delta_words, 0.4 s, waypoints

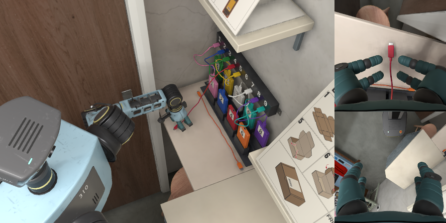R -129 675 122, 0 100 0, 49 0 87, 112, tips 19 -66 131, 19 66 131, -19 66 131, -19 -66 131. L -19 1211 843, 11 99 10, -56 -2 83, 26, tips 19 21 109, 19 -21 109, -19 -21 109, -19 21 109. Base. Camera 1240, -5 80 60, 100 6 0

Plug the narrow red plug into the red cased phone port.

R right 0 L right 3 down 25 away 5 tipnear 1 close 1t500499500i500500500m500500500r500500500 B500500500
